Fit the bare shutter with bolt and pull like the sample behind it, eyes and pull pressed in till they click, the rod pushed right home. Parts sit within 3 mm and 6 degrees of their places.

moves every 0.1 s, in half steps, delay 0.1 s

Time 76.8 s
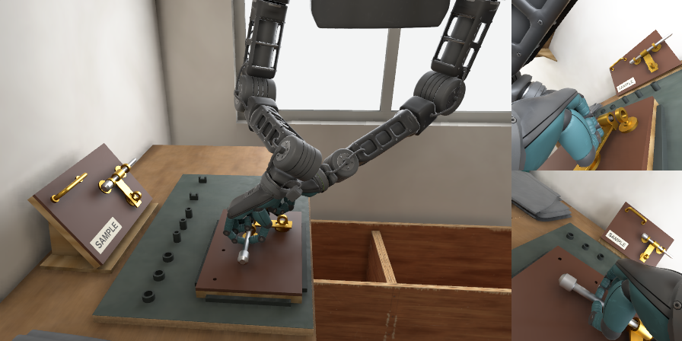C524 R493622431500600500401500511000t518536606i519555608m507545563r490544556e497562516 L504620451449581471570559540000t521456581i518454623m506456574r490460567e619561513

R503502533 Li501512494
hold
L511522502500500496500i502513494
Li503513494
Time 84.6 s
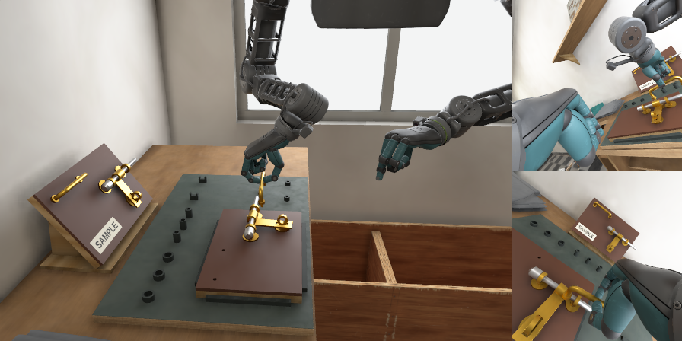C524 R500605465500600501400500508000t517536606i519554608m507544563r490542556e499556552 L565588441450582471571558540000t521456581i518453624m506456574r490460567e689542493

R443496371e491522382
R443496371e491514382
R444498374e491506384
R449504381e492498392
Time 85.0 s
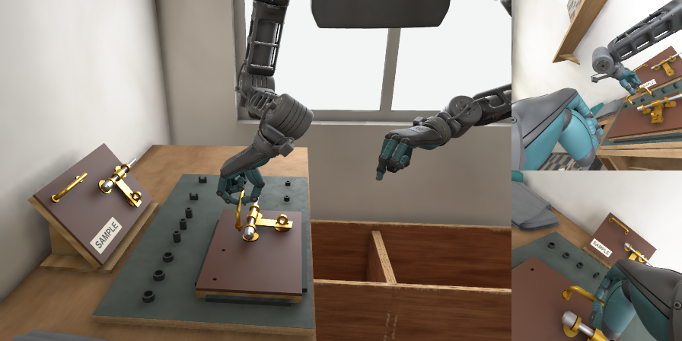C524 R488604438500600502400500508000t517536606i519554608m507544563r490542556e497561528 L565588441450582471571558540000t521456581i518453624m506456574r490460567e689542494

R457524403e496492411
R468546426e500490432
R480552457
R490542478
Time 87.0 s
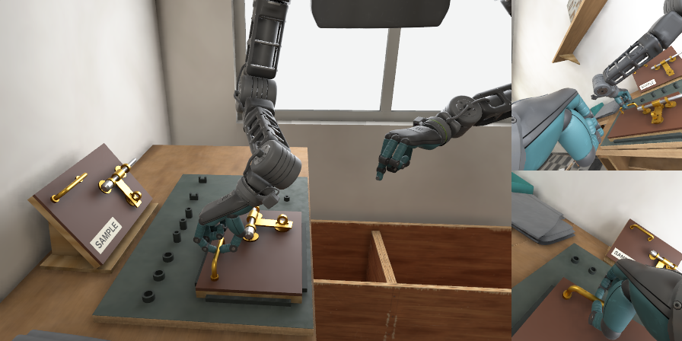C524 R479619418493600495401493508000t518536606i519554608m507544563r490542556e498560508 L565588441450582471571558540000t521456581i518453624m506456574r490460567e689542493

Rt503516491i504484488m500501499r500501500
Rt501507496i502492495
Rt500499500i500501500m500499500r500499500
Rt500497500i500503500m500499501r500499500
R500502500t500495500i499505500
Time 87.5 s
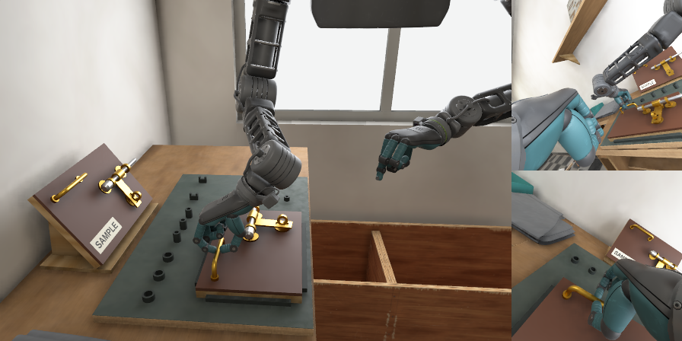C524 R479619418493600495401493508000t518535606i520555608m507545562r490543556e498560508 L565588441450582471571558540000t521456581i518453624m506456574r490460567e689542493

Ri499503500
Rt500498500i499504500m500500501r500500501
R498490499503500495500t500502501m500499505r500499505
R499480497511500486500m500499507r500498506
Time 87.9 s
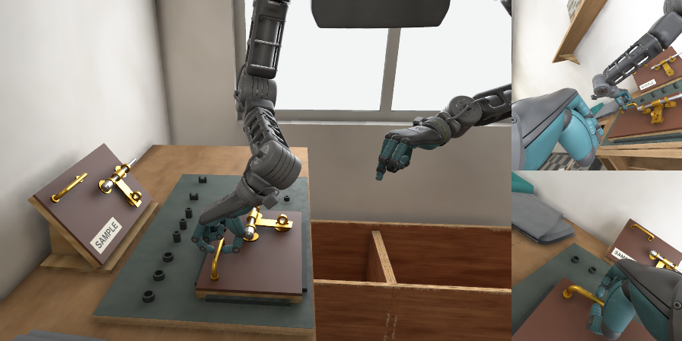C524 R479619418493600495401493508007t518531606i518560608m507544564r490542556e498560508 L565588441450582471571558540000t521456581i518453624m506456574r490460567e689542493

R499480497511500486500m500499507r500498506
Rm500500506r500499505
hold
hold
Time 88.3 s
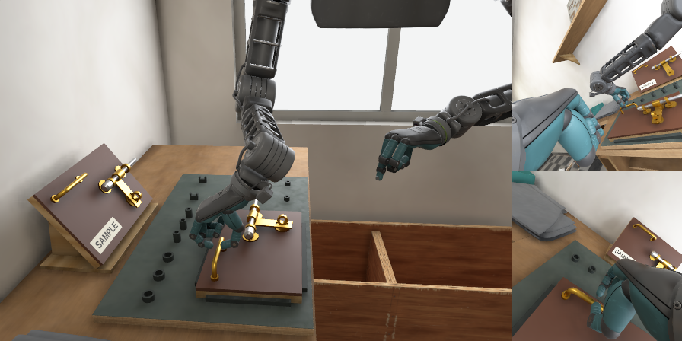C524 R479616417500600501400500508004t518533607i518561608m507543572r490540564e498560506 L565587441450582471571558540000t521456581i518452624m506456574r490460567e689542493

Rt500502500i500497500
Rt500504500i501495500r500500501
Ri501495500
Ri501494500
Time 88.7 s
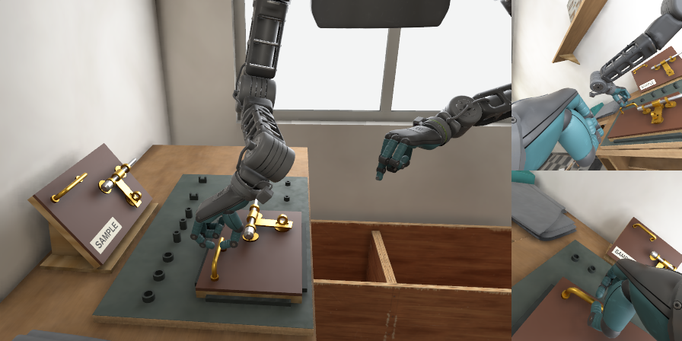C524 R479617417500600501400500508000t518536607i519558608m507543574r490540566e498560506 L565588441450582471571558540000t521456581i518453624m506456574r490460567e689542493

Ri500495500
Rt499502499i500495499
R500510504502500501500e489498498
R500522507t500504500e487498499
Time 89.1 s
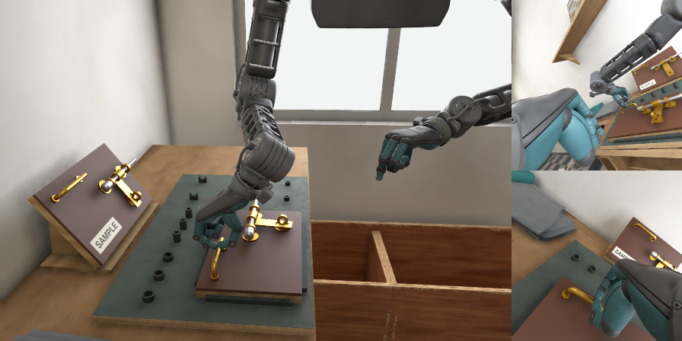C524 R479617417500600501400500508000t517538606i519552608m507543574r490540566e498560506 L565588441450582471571558540000t521456581i518453624m506456574r490460567e689542493

R499528509503500499500e490498501
R501536510
R500534512
R500534512t501502502
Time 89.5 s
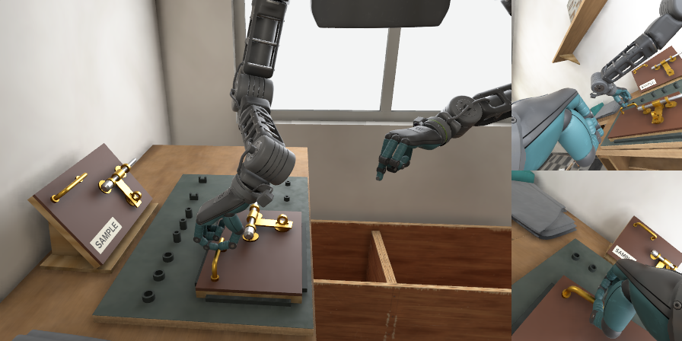C524 R479618418500600501400500508000t517538605i519551605m507543574r490540566e496559506 L565588441450582471571558540000t521456581i518453624m506456574r490460567e689542494

R500532512t501501502
Rt501503500i500498500r500500499
R501528510t502509497i501493497m499500499r500501498
R501510506t501502503i500501503r500501499
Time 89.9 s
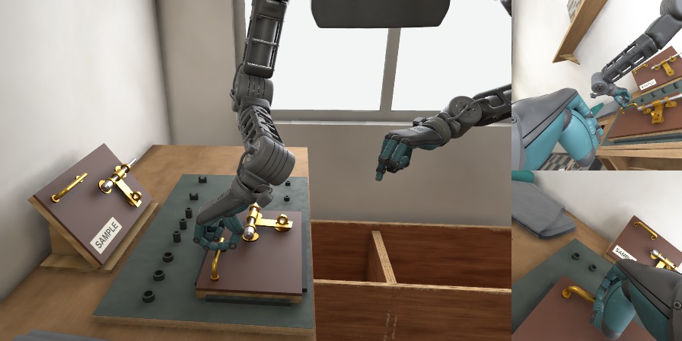C524 R479619418500600500400500508000t517538603i520551604m507543574r490540566e496560506 L565588441450582471571558540000t521456581i518453624m506456574r490460567e689542494

R500486500t498485511i497518510m500501500
R501458498t497475512i495531512r500500501
R503430499t497471509i495530508m500500501
R515408507i497517503
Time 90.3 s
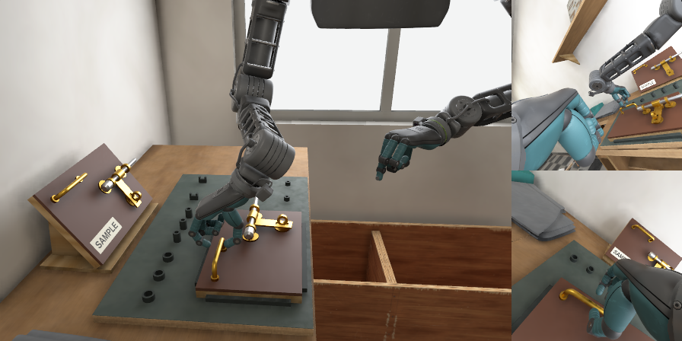C524 R479615418500600502400500508015t516526612i518567613m506544573r490541565e496560506 L565588441450582471571558540000t521456581i518453624m506456574r490460567e689542493

R529404518t500493501
R541418525e499502509
R543436526
R534456521
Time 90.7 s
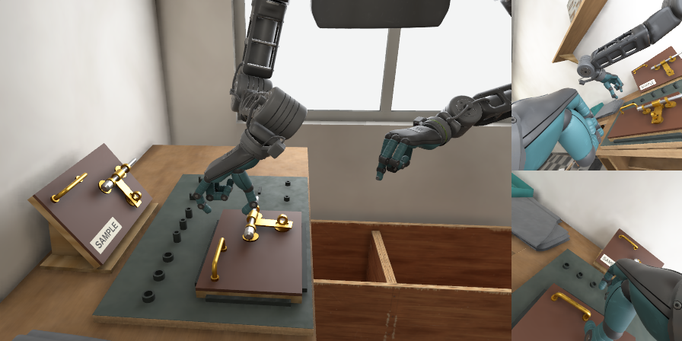C524 R485595421500600502400500508040t515509616i515584616m506543574r490541566e495560507 L565588441450582471571558540000t521456581i518453624m506456574r490460567e689542493

R526472516e529506506
R514486508e530506504 L500500500
R505496503e518504502
hold
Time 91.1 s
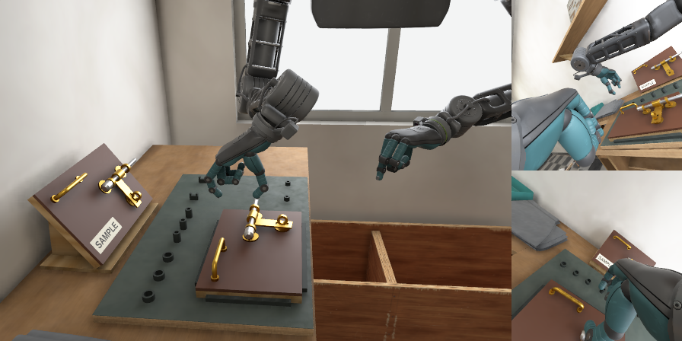C524 R490590424500600502400500508039t515510616i515584616m506543574r490541566e499561509 L565587441450582471571557540000t521456581i518453624m506456574r490460567e689542493

hold
hold
hold
hold
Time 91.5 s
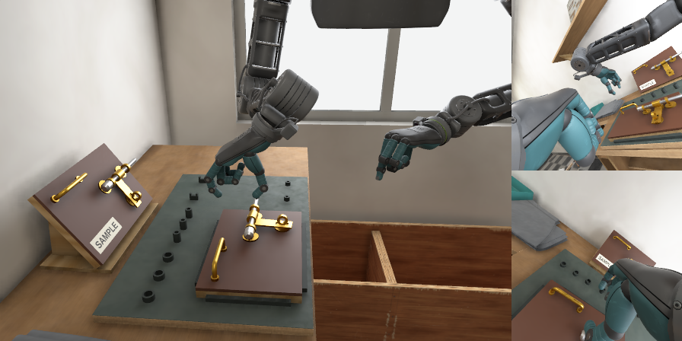C524 R490590424500600502400500508039t515510616i515584616m506543574r490541566e499561509 L565587441450582471571558540000t521456581i518452624m506456574r490460567e689542493

hold
hold
hold
hold
